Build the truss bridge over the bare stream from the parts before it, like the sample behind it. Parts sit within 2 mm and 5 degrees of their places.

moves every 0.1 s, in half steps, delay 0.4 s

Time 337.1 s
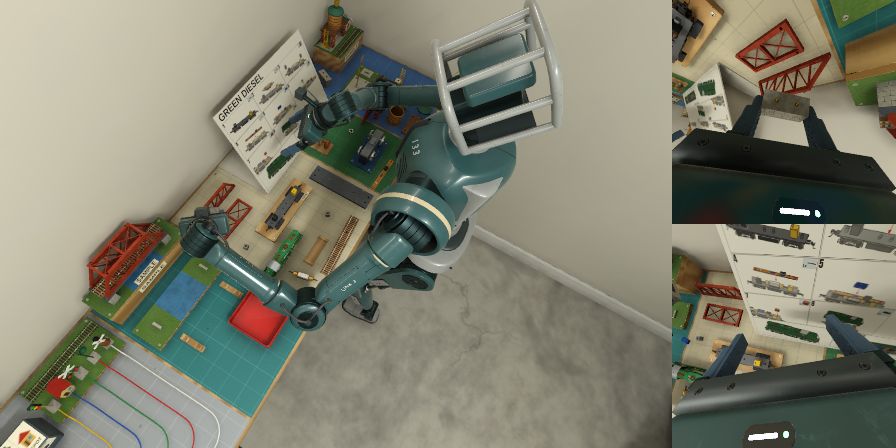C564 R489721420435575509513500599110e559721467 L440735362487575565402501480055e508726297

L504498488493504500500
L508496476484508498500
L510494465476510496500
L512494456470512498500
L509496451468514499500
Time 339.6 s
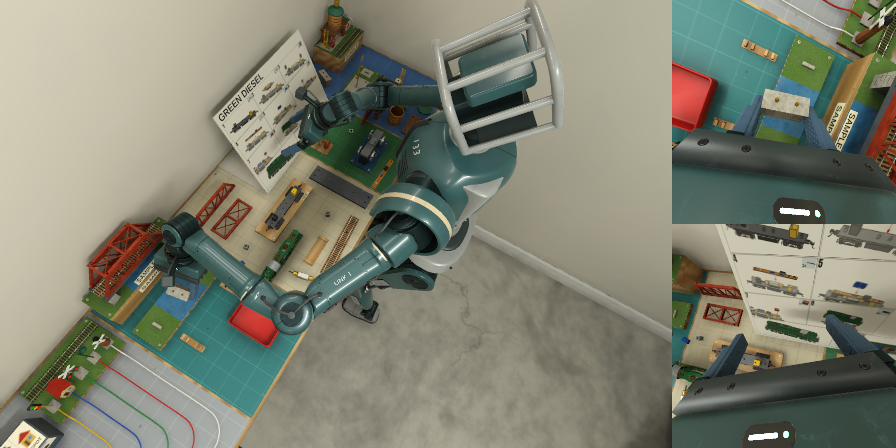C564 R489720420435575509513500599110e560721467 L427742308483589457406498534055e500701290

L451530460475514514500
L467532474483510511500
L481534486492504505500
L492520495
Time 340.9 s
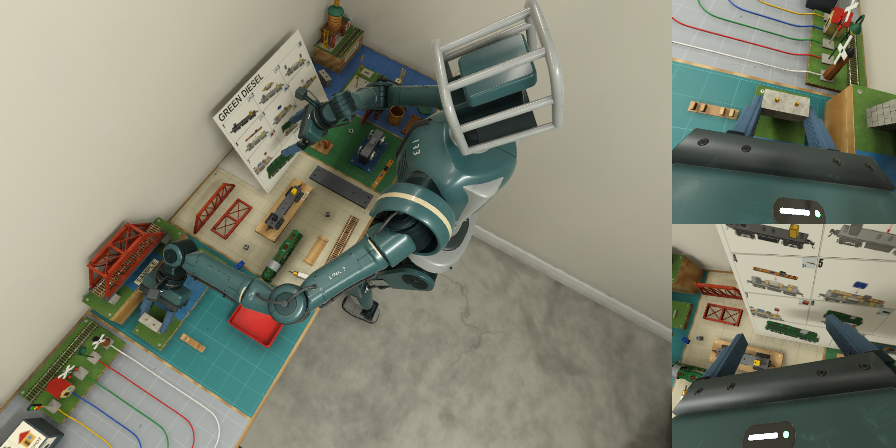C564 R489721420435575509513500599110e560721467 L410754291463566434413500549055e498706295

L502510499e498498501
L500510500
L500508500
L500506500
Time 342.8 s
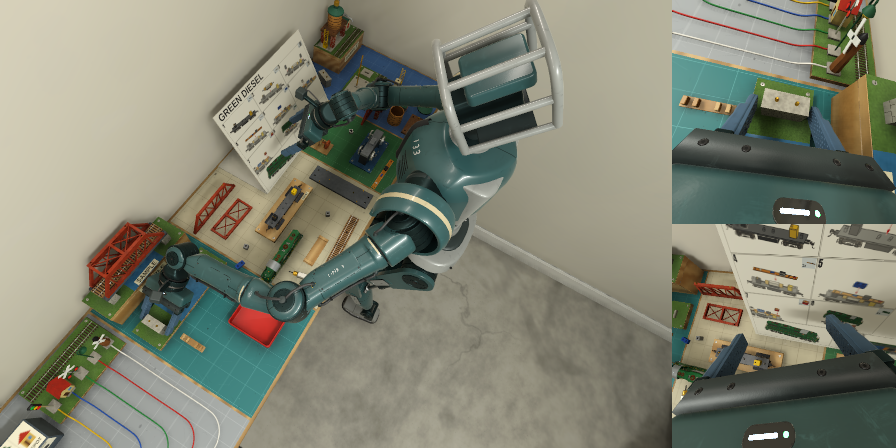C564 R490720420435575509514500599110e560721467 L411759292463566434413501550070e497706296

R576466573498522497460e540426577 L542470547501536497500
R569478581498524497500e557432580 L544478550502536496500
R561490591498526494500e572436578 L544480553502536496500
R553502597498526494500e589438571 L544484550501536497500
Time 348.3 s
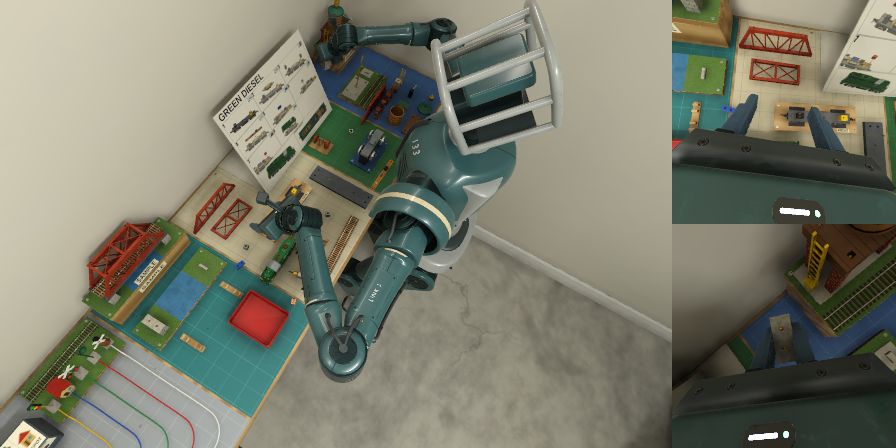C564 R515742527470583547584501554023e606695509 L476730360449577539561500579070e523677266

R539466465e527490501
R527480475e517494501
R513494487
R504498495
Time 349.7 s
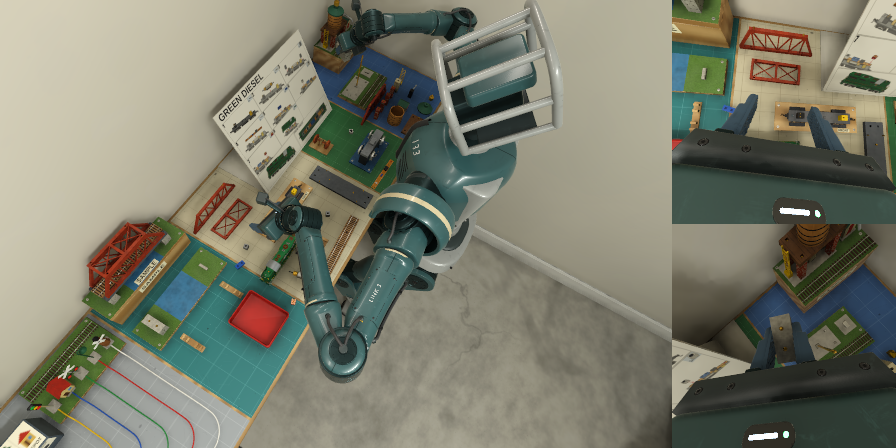C564 R529722515469583547584501554023e618686511 L476730360449577539561501579070e523677266

B497520496
B497522496
B497524495
B496527495
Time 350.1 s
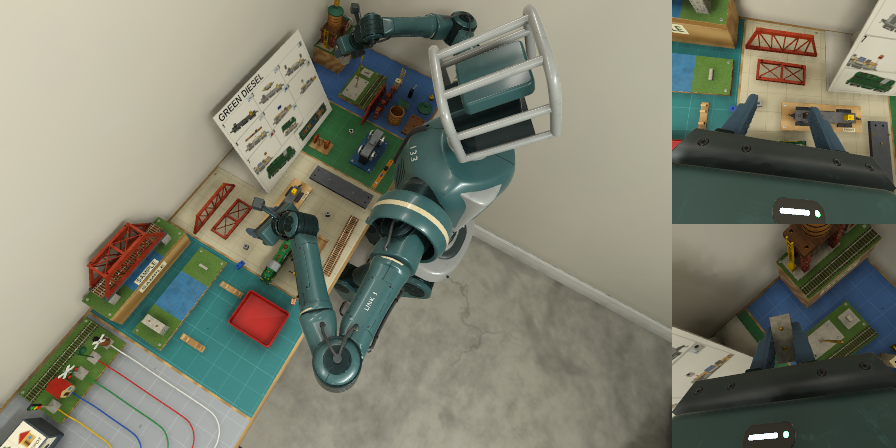C564 R528722511470583547585501553023e617686506 L473730356449577539562501579070e520677262

B496529495
B496530494
B496532493
B496534493
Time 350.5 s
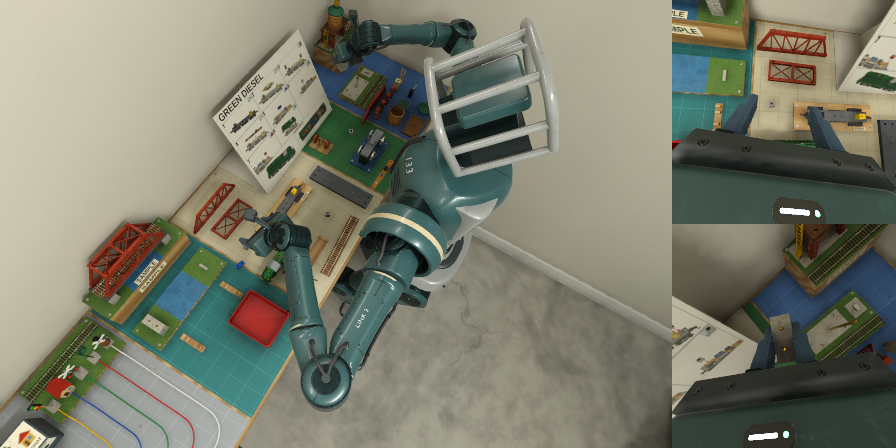C564 R526722503470583547585501552023e615686496 L470730348450577540563501578070e515677253

B495534494
R500500500 B495536493
B495537493
B495537493
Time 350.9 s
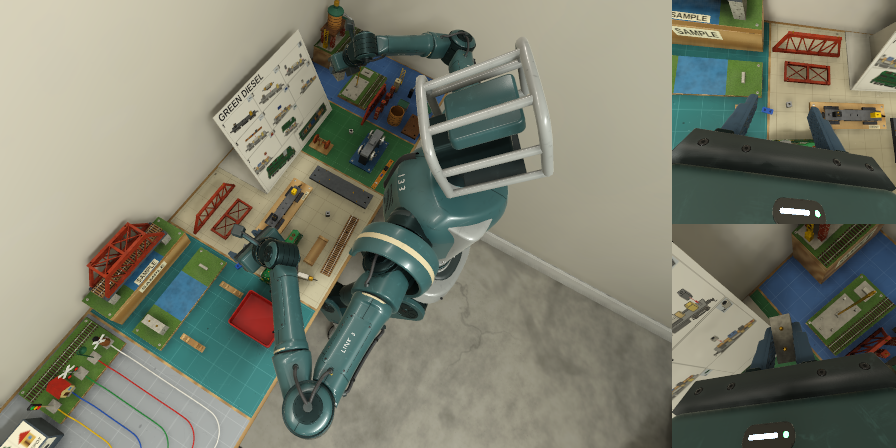C564 R524722491471583548586501551023e612686483 L464730338450577541564501577070e507677242

B495538493
B495539492
B495539492
B495538493
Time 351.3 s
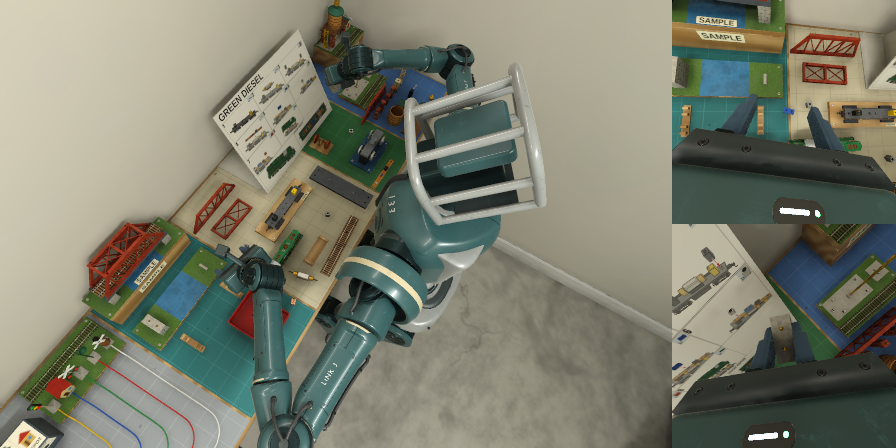C564 R520722478472583549587501549023e608686468 L457730326451577542566500575070e498677229

B494539493
B494539492
B495537492
B495537493
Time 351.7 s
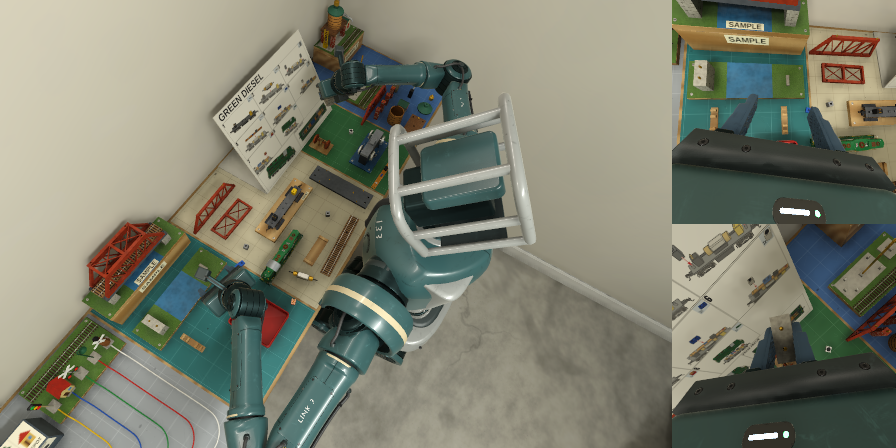C564 R516722464474583549588501547023e604686452 L449730313452577543568500574070e488677216

B495536493
B496535493
B496533494
B496532494
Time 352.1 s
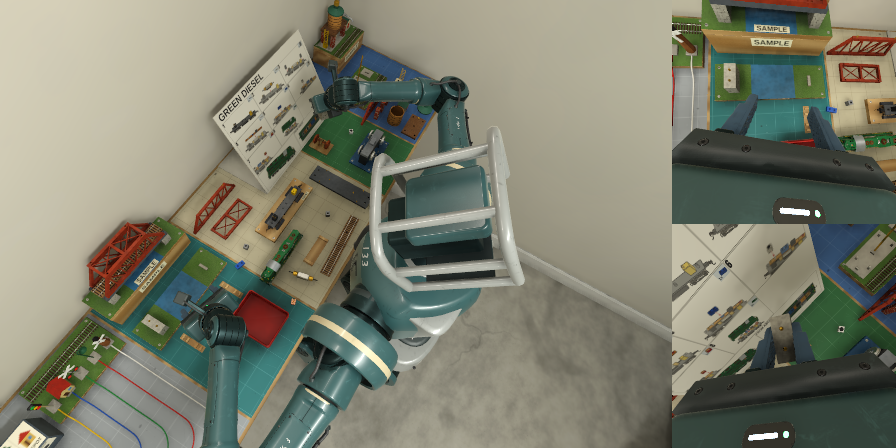C564 R511722449475583550590501545023e599686435 L441730300453577544569500572070e478677202

B496530494
B496529494
B496527495
B496524495
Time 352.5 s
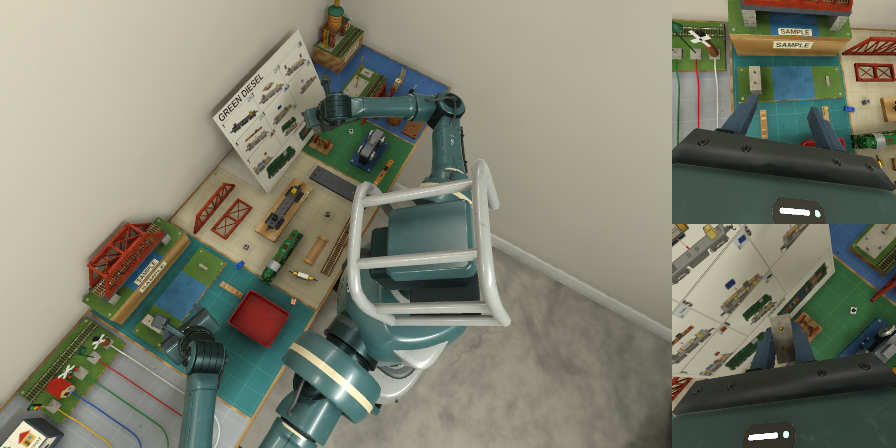C564 R507722437476583550590501543023e594686421 L433730289454577545571500571070e468677190

B497521496
B497519496
B498518497
B498515497
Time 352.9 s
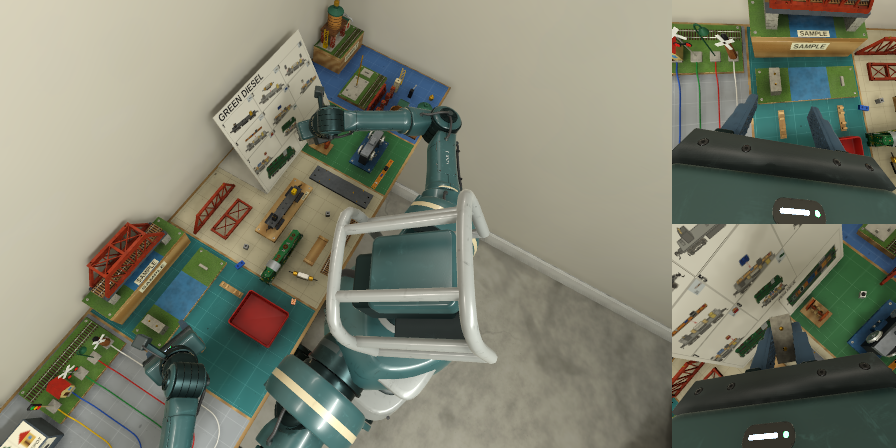C564 R503722426477583551591501541023e590686409 L427730280455577546572500569070e460677181

B498512498
B499510498
B499507499
B499504499
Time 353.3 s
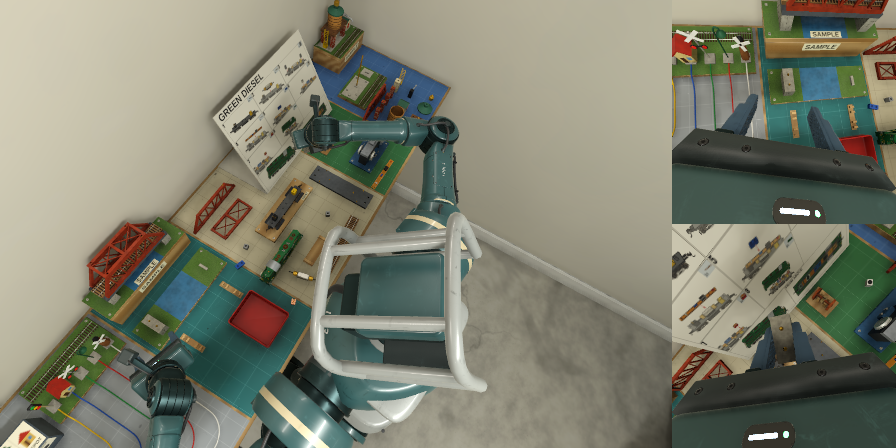C564 R500722419477583551592501540023e587686401 L423730274456577547573500569070e454677174

hold
hold
hold
hold
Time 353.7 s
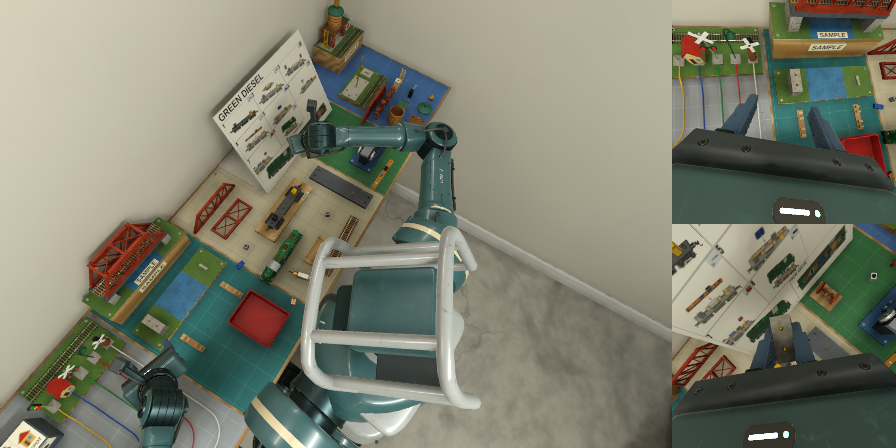C564 R498722415478583551592501540023e585686397 L420730271456577547573500568070e452677171

R498500497
R485506481500496500500
R469512463500492500500
R452518445500488500500
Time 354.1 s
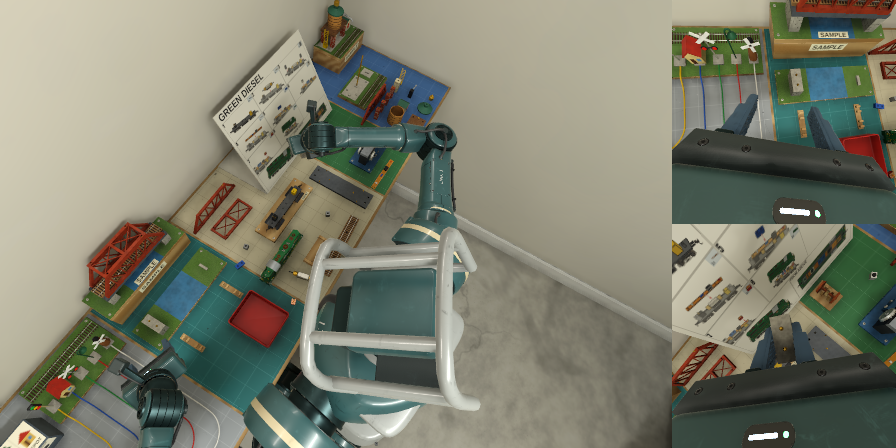C564 R499722415478583551592501539023e585686396 L420730271456577547573500568070e451677170

R442524433500484500500
R438526426500482500500
R436526423500482500500
R434524424500482500500e427512495
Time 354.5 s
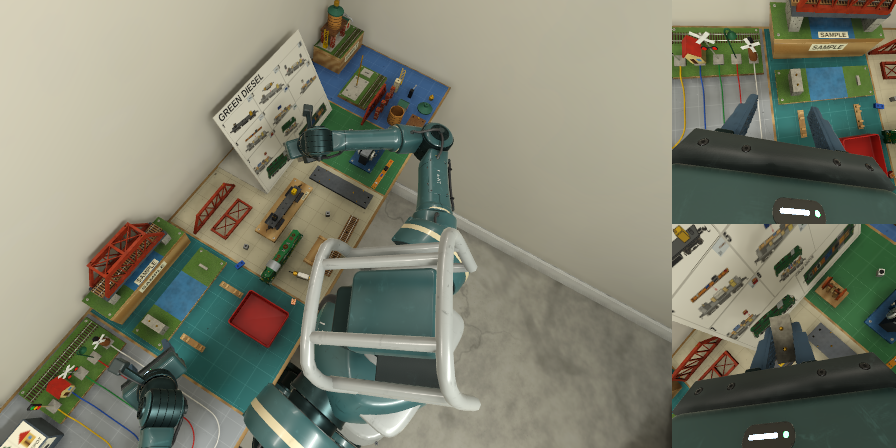C564 R495724411476583550591501542023e582687397 L420730270456577547573500568070e451677170

R435524425500482500500e427510490
R437524424500482500500e429514486
R437526421498482501500e428518480
R437524424498482501500e431514478
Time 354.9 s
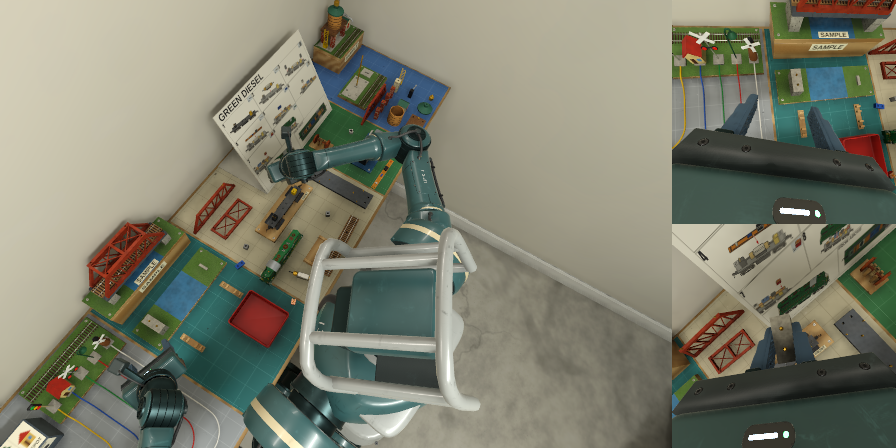C564 R482729395470583547585500553023e568691397 L420730270456577547573501568070e451677170

R437526424500482500500
R437526424500482500500
R437526424500482500500
R437524424500482500500
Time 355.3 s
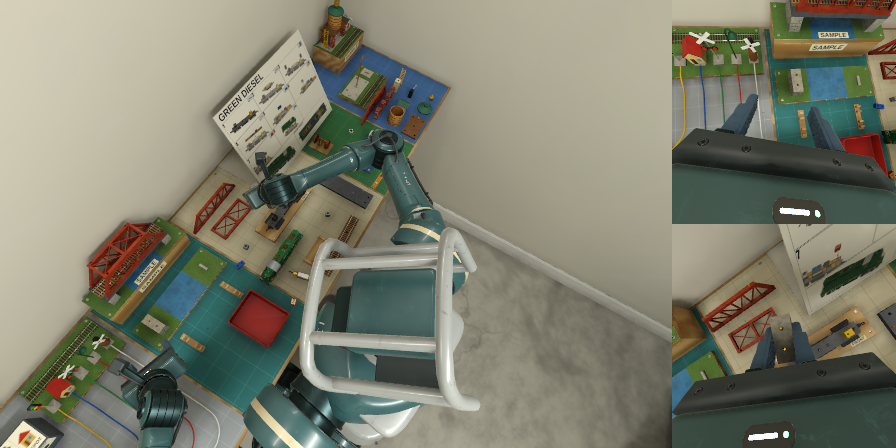C564 R467735378464583543577500564023e552694394 L420730270456577547573501568070e451677170

R437524424500482500500
R439524425500482500500
R438524423498482501500
R441524427499484503500
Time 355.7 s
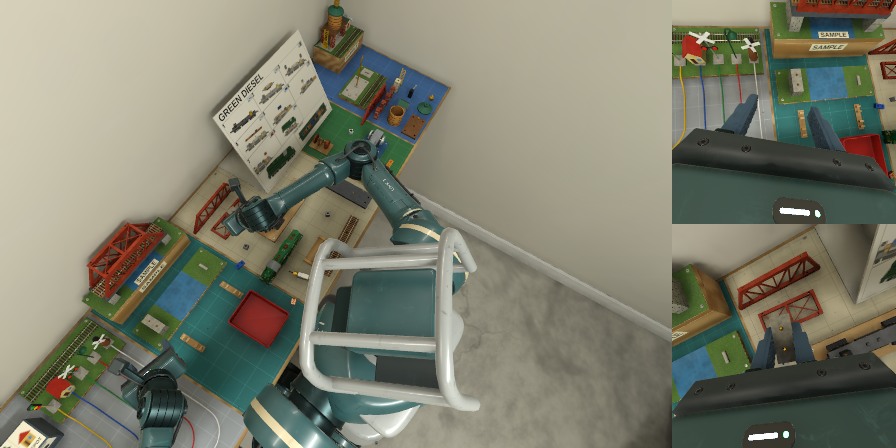C564 R453740361459583537567500574023e536698387 L420730270456577547573501568070e451677170

R446524435501486502500
R463528455500490500500
R483530478500494500500
R496520493
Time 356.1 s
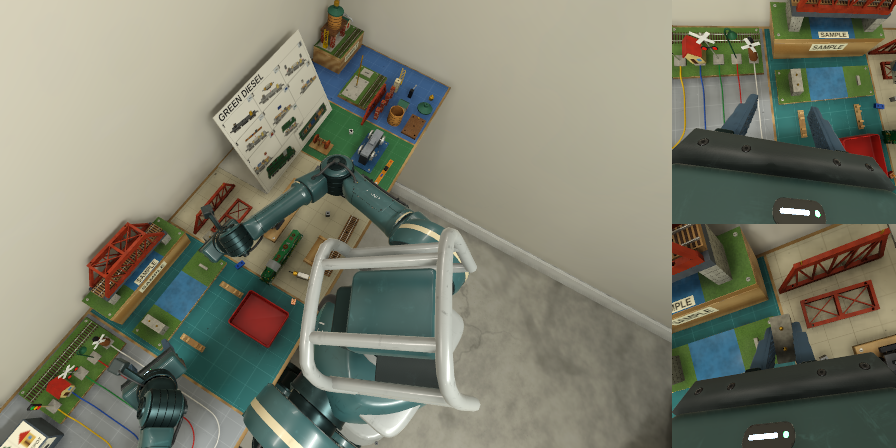C564 R439746344455583531556500583023e522701376 L420730270456577547573501568070e451677170

hold
hold
hold
R503508498
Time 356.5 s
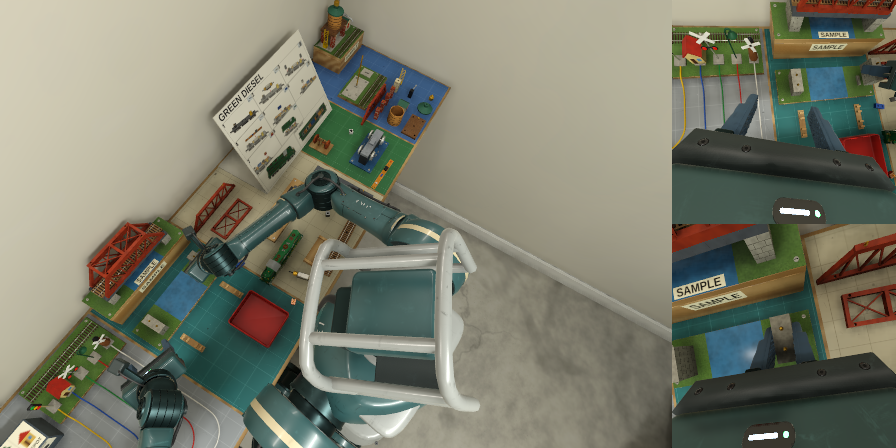C564 R431752334452583528550500587023e515704367 L420730270456577547573500568070e451677170

R507514496498500501500
R505514497
R502510499
R500510500
R500510500
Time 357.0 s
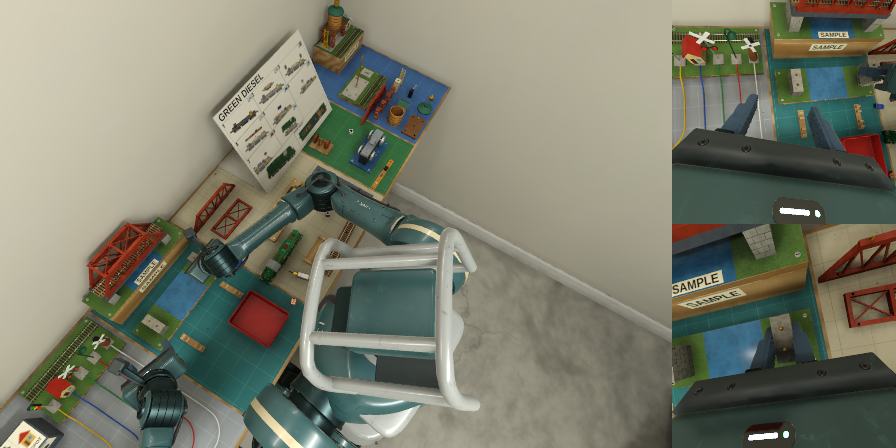C564 R431754334452583528549500587023e515705367 L420730270456577547573500568070e451677170

R500510500
R500508500
hold
hold
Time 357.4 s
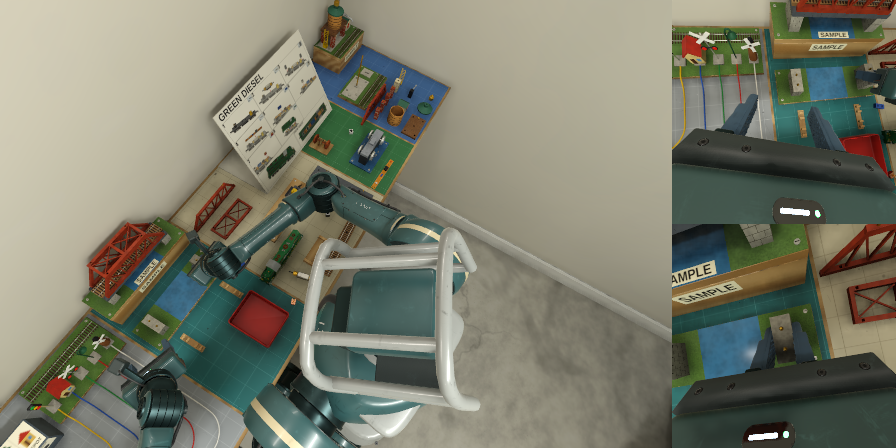C564 R431756333451583527549501587023e516706367 L420730270456577547573500568070e451677170

R500502500500500500515
R500500500
hold
hold
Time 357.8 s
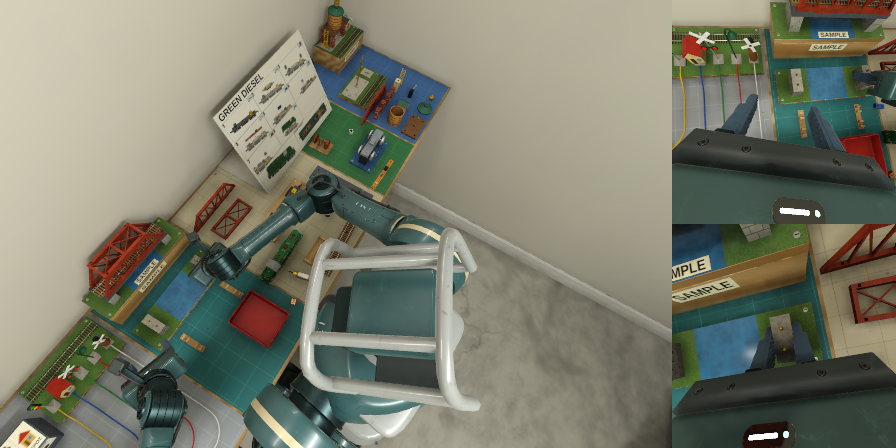C564 R431758333451583527549501587023e516707367 L420730270456577547573500568070e451677170

hold
hold
R503466498
R506432498
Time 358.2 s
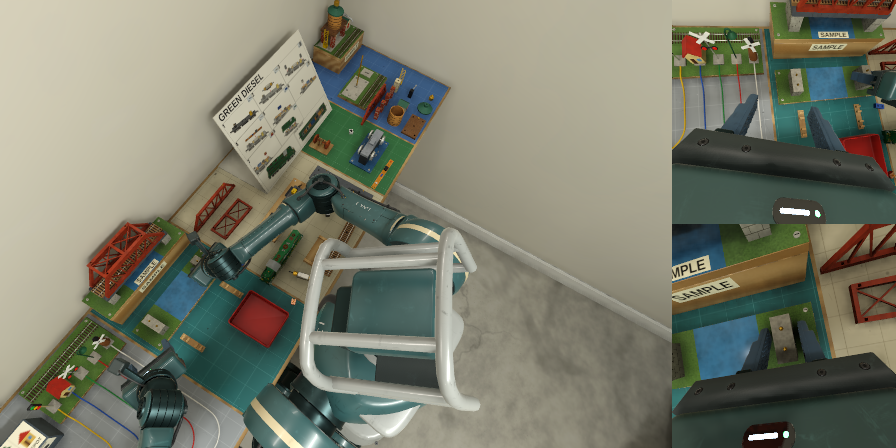C564 R431758333451583527549501587038e516707367 L420730270456577547573500568070e451677170

R510420508e498454518
R514420517500500500540
R517412527500500500540
R523406535500500500537
R523404540
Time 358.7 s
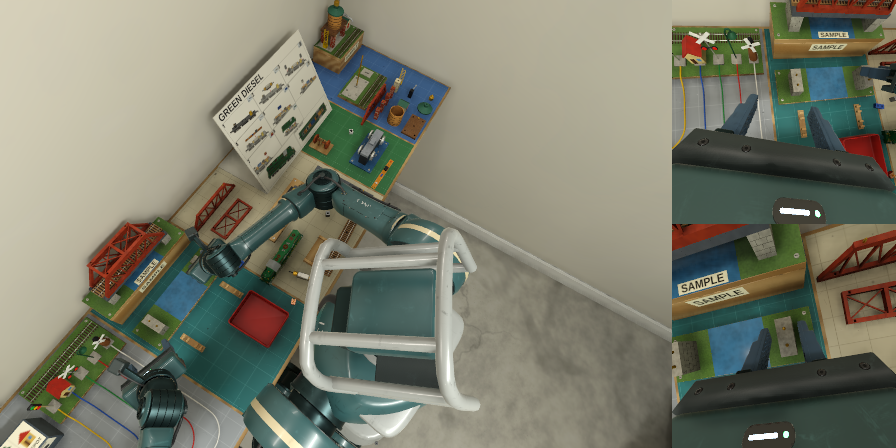C564 R432748333451583527549501587038e515704368 L420730270456577547573500568070e451677170

R523410540
R530414543503500501500
R538416547
R548426552
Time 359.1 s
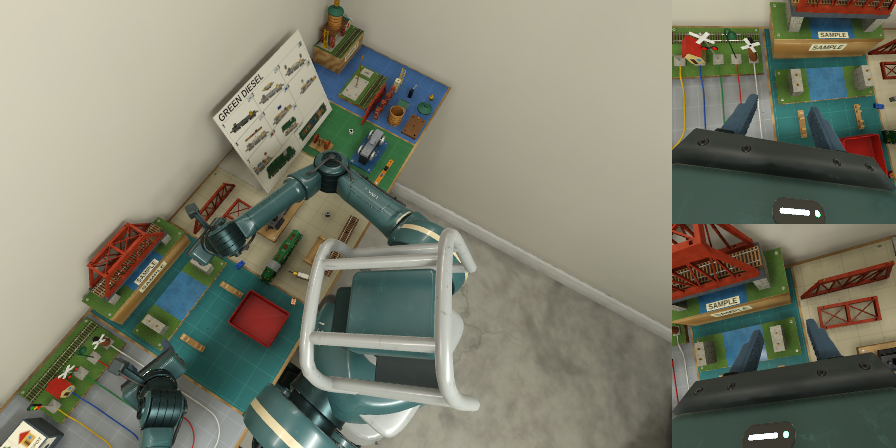C564 R437728340451583527549501587065e518693375 L420730270456577547573500568070e451677170

R559440557501500502500
R571454561
R575470561
R580484560501500502500
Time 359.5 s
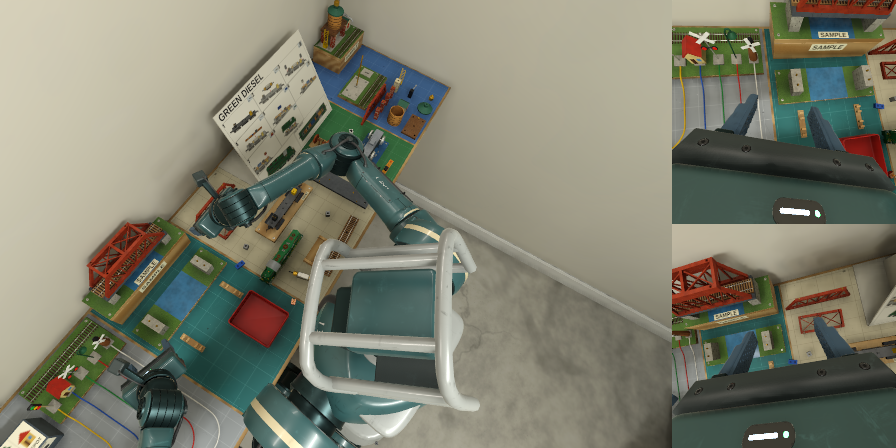C564 R444709350450582528549500587079e525684382 L420730270456577547573500568070e451677170

R582496561
R585502562501502502500
R584504560
R585506557501500502500
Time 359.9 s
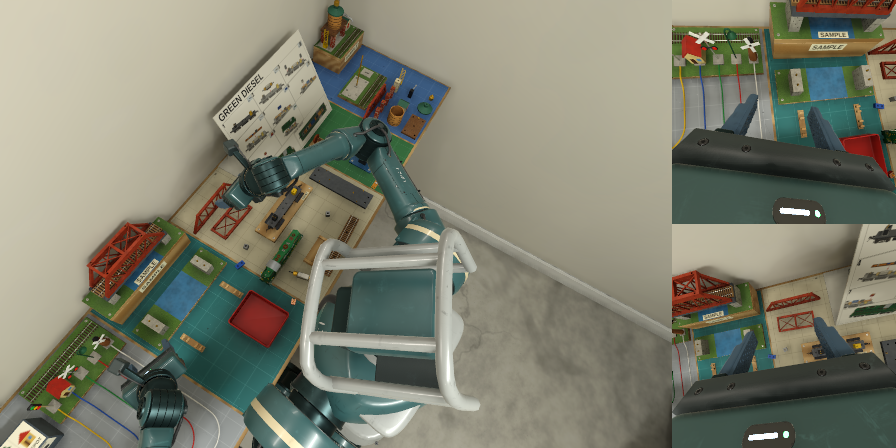C564 R460700363449581528549500587079e541681391 L420730270456577547573500568070e451677170

R585510557
R585518557503500501500e626498488
R585528554
R585538550
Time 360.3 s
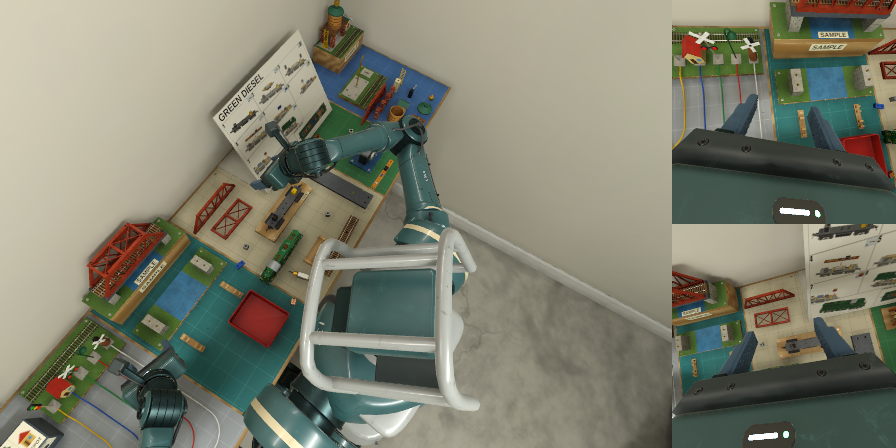C564 R480700377448580529549500587079e565683397 L420730270456577547573500568070e451677170

R580546546501500502500
R575554542
R574564538
R567572530
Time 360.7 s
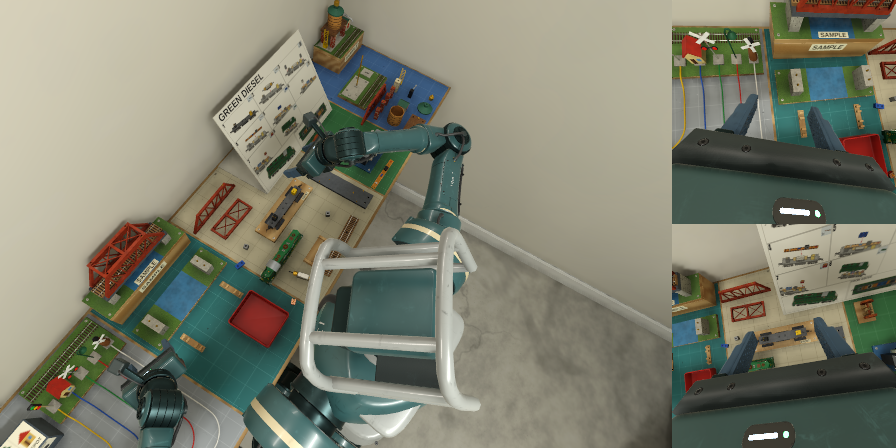C564 R499705389447579530549500587079e593684394 L420730270456577547573500568070e451677170

R564580525
R559584521501500502500
R555584519
R554584517e523488473
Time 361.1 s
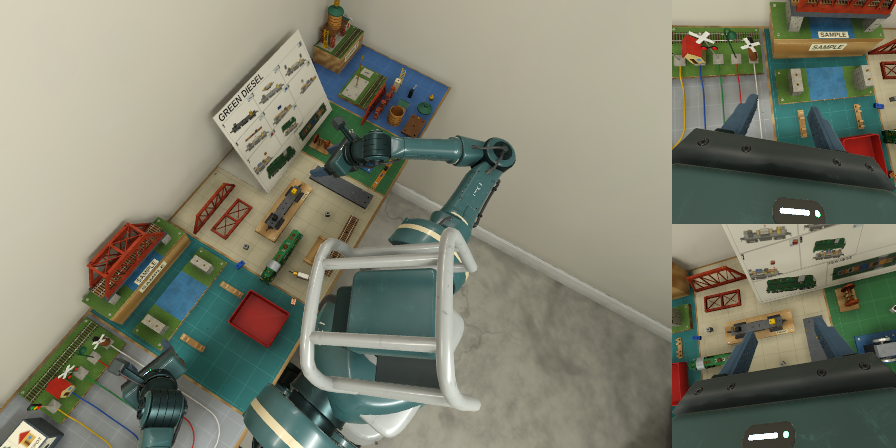C564 R515718398446579530549500587079e618680383 L420730270456577547573500568070e451677170

R549578516
R536560512
R526542507
R514522503
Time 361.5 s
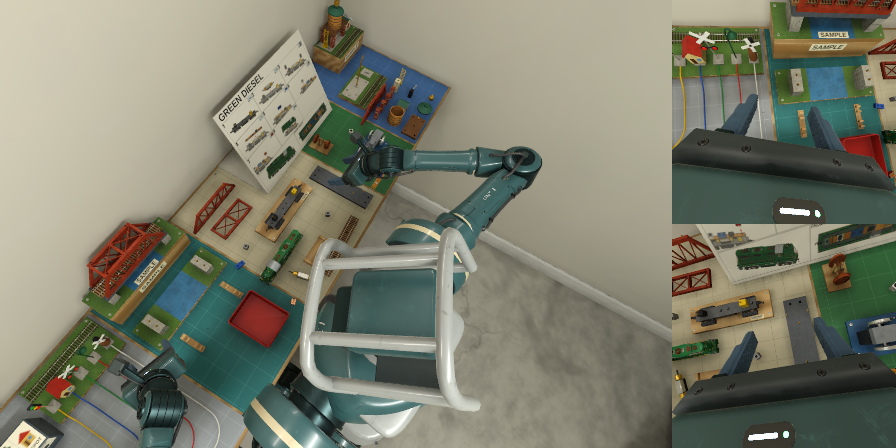C564 R528737402446578531549500587079e629674372 L420730270456577547573500568070e451677170

R504506502
hold
hold
R491518504501500502490
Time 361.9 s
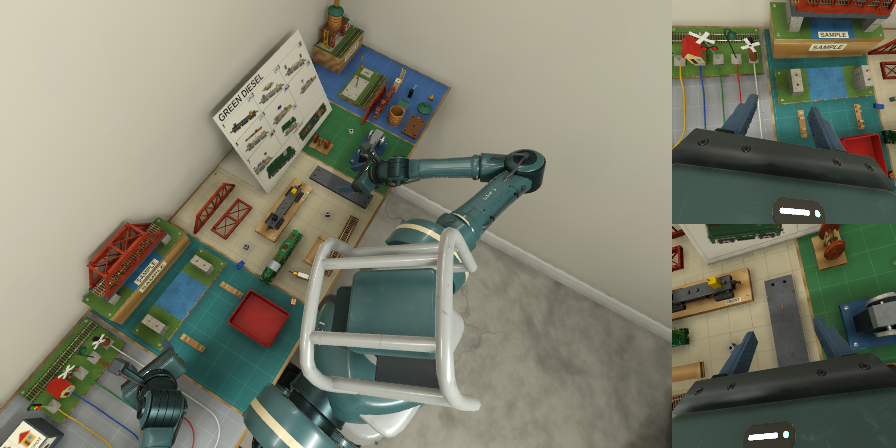C564 R536749404446578531549500587079e631673370 L420730270456577547573500568070e451677170

R483536506
R479544509
R482546509
R489540505
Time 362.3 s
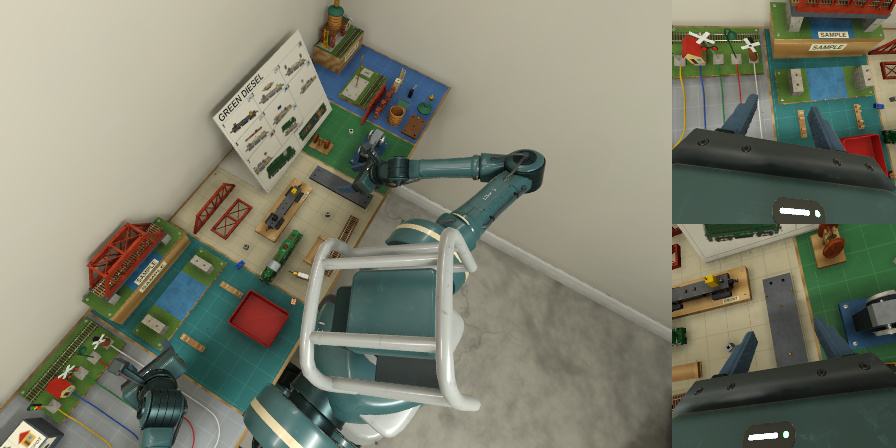C564 R535750405446578531549500587079e631673370 L420730270456577547573500568070e451677170

R496532500
R500518500
hold
R500500500
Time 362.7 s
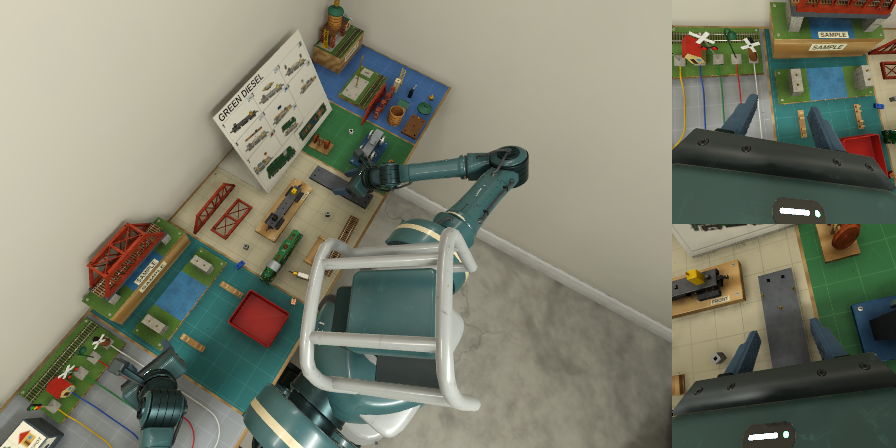C564 R531760406445578531549500587069e626678376 L420730270456577547573500568070e451677170

hold
R500500500500500500481
hold
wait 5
R500500500500500500492
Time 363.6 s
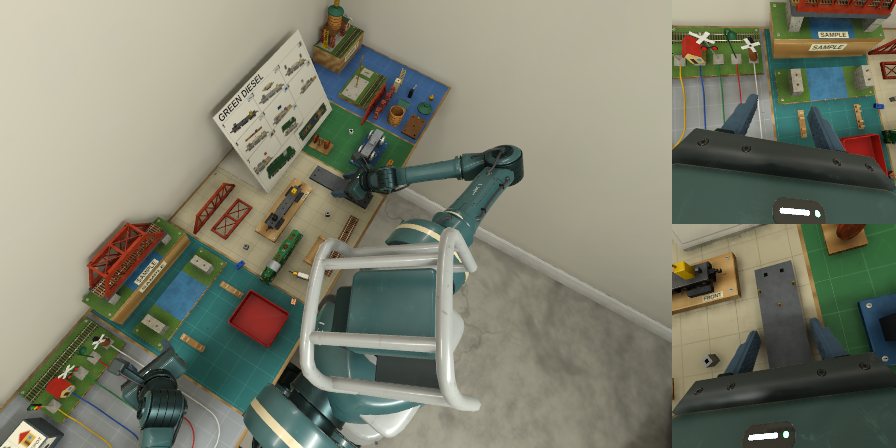C564 R531763406445578531549500587069e624680377 L420730270456577547573500568070e451677170

R498496501
R499476506
R499452513500500500504
R494438535
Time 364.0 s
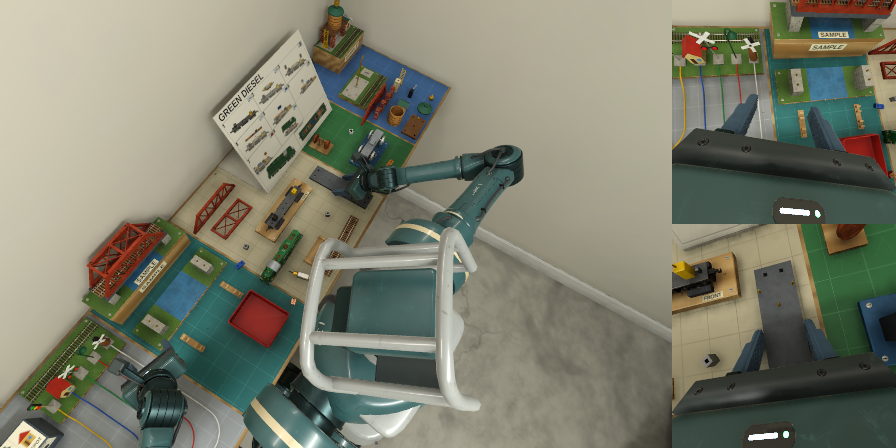C564 R531763406445578531549500587055e624680377 L420730270456577547573500568070e451677170

R492436553
R497458521
R502480477
R506500461
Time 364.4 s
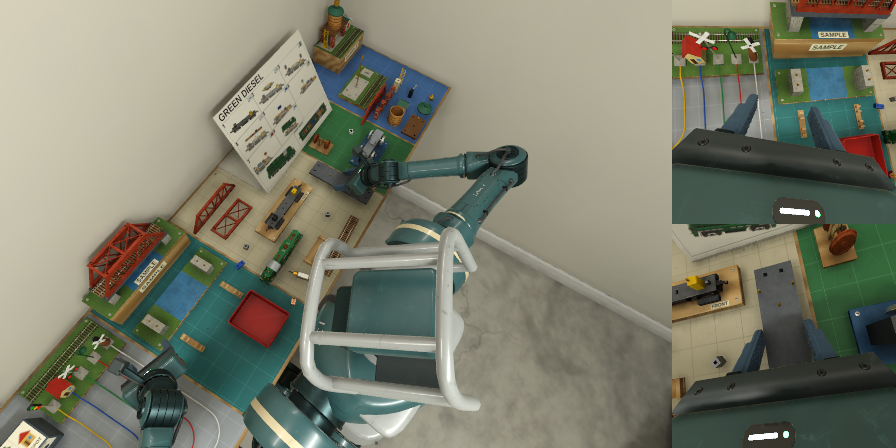C564 R531756409445578531549500587055e625678376 L420730270456577547573500568070e451677170

R505514463
R503514479
hold
hold
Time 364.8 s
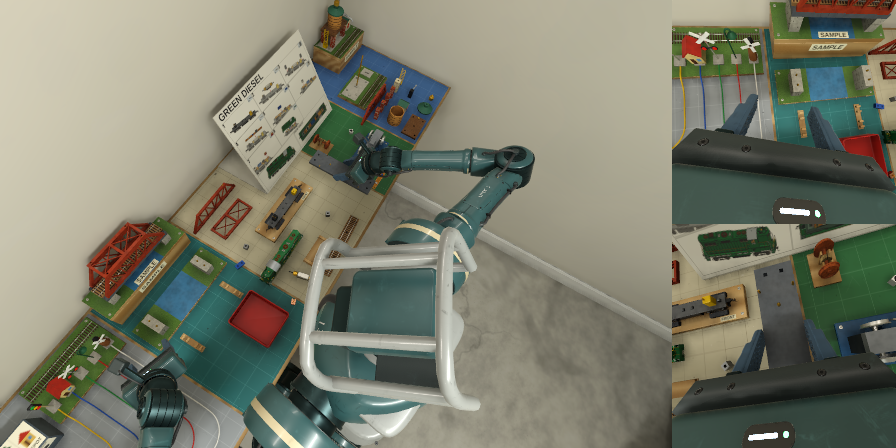C564 R530748410445578531549500587055e627676374 L420730270456577547573500568070e451677170

hold
R488480489500496500500 L487500484
R474462474500488500500 L475500469
R453462454500480500500 L462500453
R431470437500474500500 L454498444
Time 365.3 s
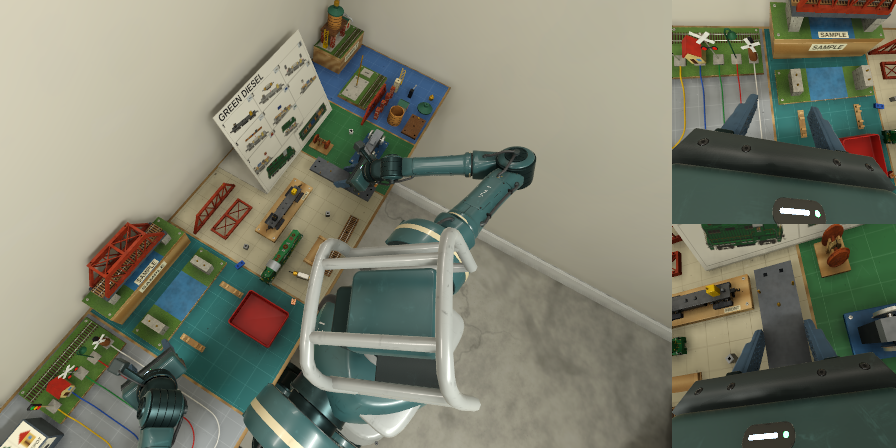C564 R531750407445578531549500587055e628676374 L420730270456577547573500568070e451677170

R423482428500470500500 L453498442
R421490425500468500500 L455498446
R419494423500468500500 L466500458
R419494423498466501500 L477500472
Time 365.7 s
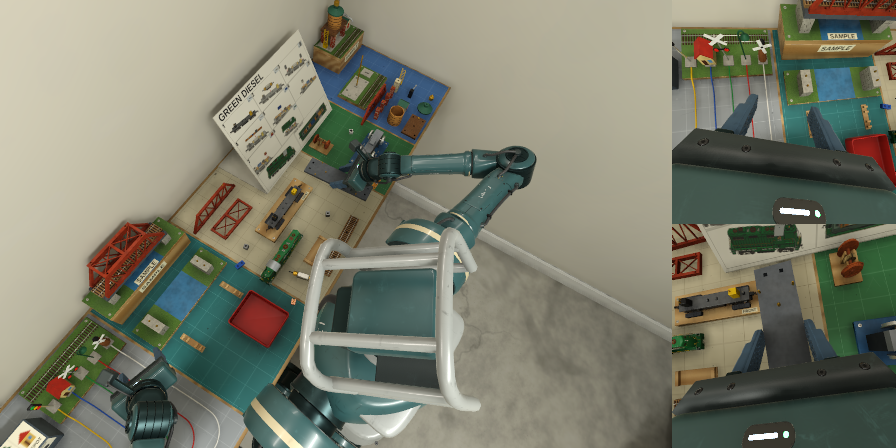C564 R525744401443578526541500591055e627676375 L415730264456577547573501568070e457671167

R421494425498466501500 L489500486
R421494425501466502500e415534538
R422494424501466502500e407526534
R422494424500464500500
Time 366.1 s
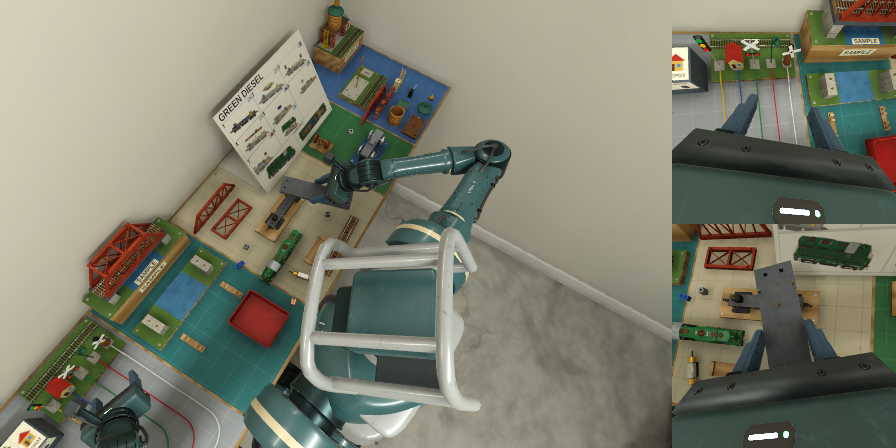C564 R508741385438578512519500598055e615684384 L406730253456577547573500568070e464664164

R425494425500464500500
R424494423498466501500
R425494425498466501500
R423492426500464500500
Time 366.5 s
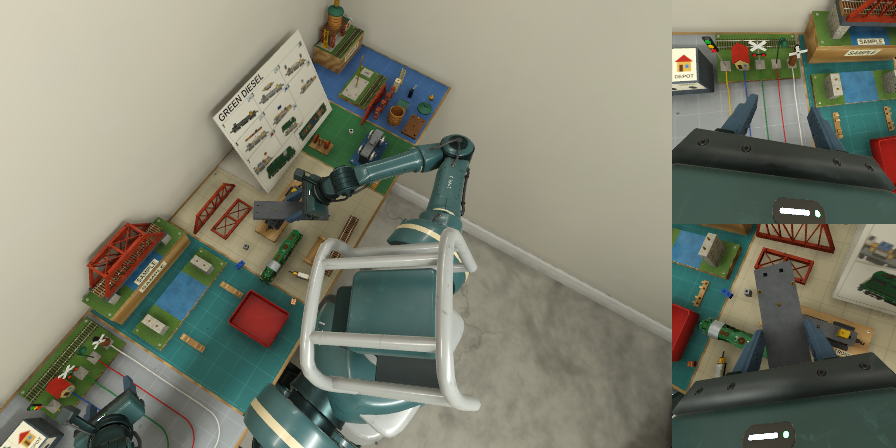C564 R490740368437577495492499600055e596692393 L404730251456577547573500568070e465663164

R422492424500464500500
R424494423501466502500e394502483
R425494425501466502500
R427492428498468501500 L500500500
